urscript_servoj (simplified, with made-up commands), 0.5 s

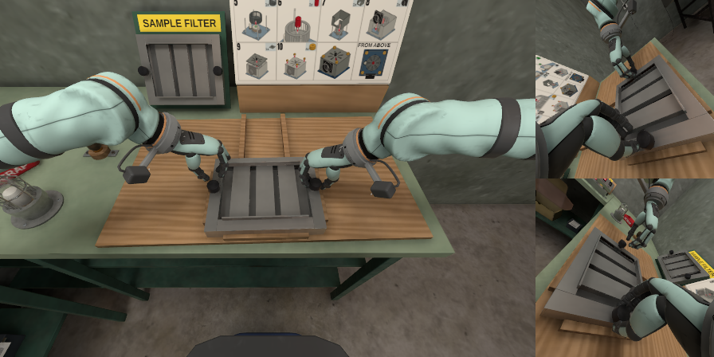R joints 99 73 -86 124 100 -46 24, 457 -100 55, 0 0 -100, 45 89 0, 16, tips 8 25 104, 19 54 105, 3 53 105. L joints 77 70 -54 123 106 -68 26, 464 111 81, 1 -1 -100, -45 89 -1, 16, tips 13 -25 105, 18 -54 106, 3 -54 105. Torso joints 176. Base. Head 0 40. Camera 189 0 424, 61 0 -79, 0 -100 0
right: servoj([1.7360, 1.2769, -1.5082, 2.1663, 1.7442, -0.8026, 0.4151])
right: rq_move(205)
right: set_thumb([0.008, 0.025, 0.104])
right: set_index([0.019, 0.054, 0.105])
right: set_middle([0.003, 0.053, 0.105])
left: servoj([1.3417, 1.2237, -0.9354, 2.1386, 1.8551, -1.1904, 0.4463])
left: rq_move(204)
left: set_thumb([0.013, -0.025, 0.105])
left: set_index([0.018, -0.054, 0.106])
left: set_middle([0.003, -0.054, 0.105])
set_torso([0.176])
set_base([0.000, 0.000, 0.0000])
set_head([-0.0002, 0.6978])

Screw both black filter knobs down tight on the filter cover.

right: servoj([1.7695, 1.2721, -1.5361, 2.2652, 1.4346, -0.9073, 1.0080])
right: rq_move(253)
right: set_thumb([0.019, 0.052, 0.093])
right: set_index([0.016, 0.036, 0.098])
right: set_middle([0.004, 0.042, 0.100])
left: rq_move(203)
left: set_thumb([0.012, -0.024, 0.105])
set_base([0.000, 0.000, -0.0003])
